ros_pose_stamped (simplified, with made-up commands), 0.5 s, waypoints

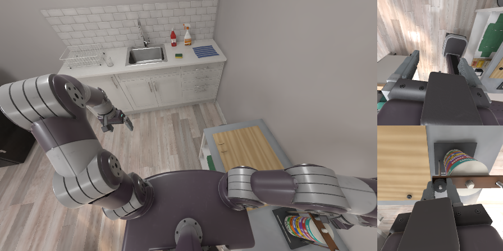R -43 -626 244, 0 -1 -100, -95 -32 0, 30. L 389 329 432, 0 0 -100, 0 -100 0, 94. Base. Camera 11 -6 997, 55 -3 -83, -6 -100 0
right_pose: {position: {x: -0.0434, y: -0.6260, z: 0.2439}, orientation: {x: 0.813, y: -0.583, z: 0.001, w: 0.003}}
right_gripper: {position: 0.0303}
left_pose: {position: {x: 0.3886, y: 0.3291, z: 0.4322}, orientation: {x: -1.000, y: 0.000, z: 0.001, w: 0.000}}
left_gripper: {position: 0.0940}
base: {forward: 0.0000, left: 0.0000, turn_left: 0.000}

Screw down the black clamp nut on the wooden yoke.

right_pose: {position: {x: -0.0439, y: -0.6262, z: 0.2448}, orientation: {x: 0.394, y: -0.919, z: 0.001, w: 0.000}}
right_gripper: {position: 0.0000}
left_pose: {position: {x: 0.3889, y: 0.3289, z: 0.4322}, orientation: {x: -1.000, y: 0.000, z: 0.001, w: 0.000}}
